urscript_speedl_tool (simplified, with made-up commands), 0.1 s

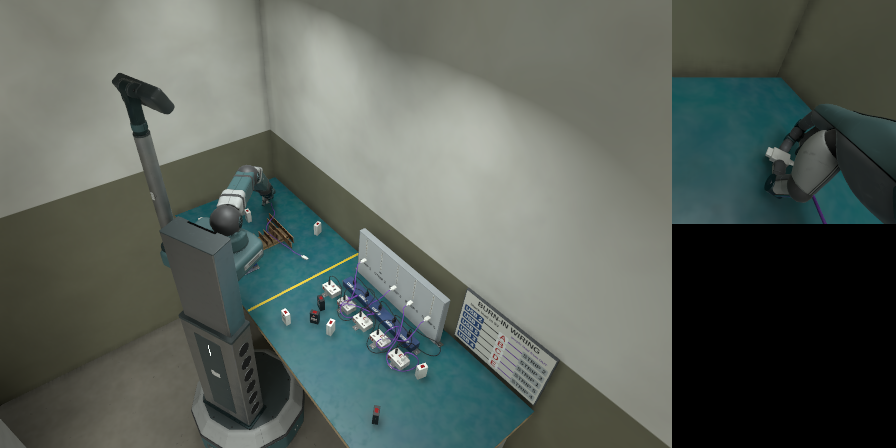R -360 1594 2057, -24 97 10, 39 0 92, 8, tips 17 27 106, 19 54 108, 6 45 66. Base. Camera 1617, 1 65 76, 100 -1 0

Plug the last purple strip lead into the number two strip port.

speedl(in_tool([0.000, 0.000, 0.000, 0.00, 0.00, 0.00]), a=5)
rq_move(241)
set_thumb([0.000, 0.000, 0.000])
set_index([0.000, 0.000, 0.000])
set_middle([0.000, 0.000, 0.000])
set_base([0.000, 0.000, 0.00])
